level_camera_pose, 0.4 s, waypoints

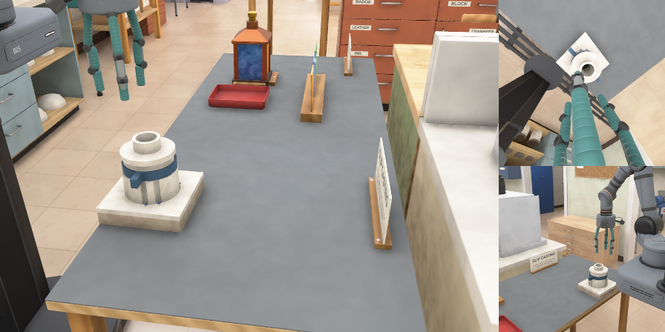R -241 308 853, 1 100 0, 98 -1 -19, 72. Base. Camera 571, -1 49 87, 100 1 0
R440577463501600500598499481072 B500500500

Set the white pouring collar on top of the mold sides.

done
